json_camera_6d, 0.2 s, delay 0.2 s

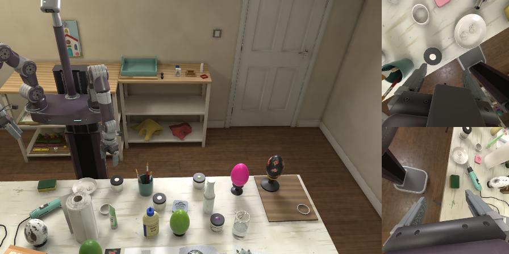R -962 40 1745, 48 78 40, 39 22 -90, 94. L -456 185 1753, -13 85 51, -79 -40 46, 88. Base. Camera 1407, 5 -80 -59
{"right": {"position": [-0.962, 0.040, 1.745], "rotation": [0.787, -0.583, 0.201, 0.389, 0.217, -0.895], "gripper": 0.094}, "left": {"position": [-0.456, 0.185, 1.753], "rotation": [-0.600, 0.341, -0.723, -0.789, -0.403, 0.464], "gripper": 0.088}, "base": [0.000, 0.000, 0.000]}

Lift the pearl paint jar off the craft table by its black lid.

{"right": {"position": [-0.962, 0.040, 1.745], "rotation": [0.787, -0.583, 0.201, 0.390, 0.217, -0.895], "gripper": 0.094}, "left": {"position": [-0.424, 0.253, 1.767], "rotation": [-0.705, 0.383, -0.597, -0.707, -0.445, 0.549], "gripper": 0.088}, "base": [0.000, 0.000, 0.000]}
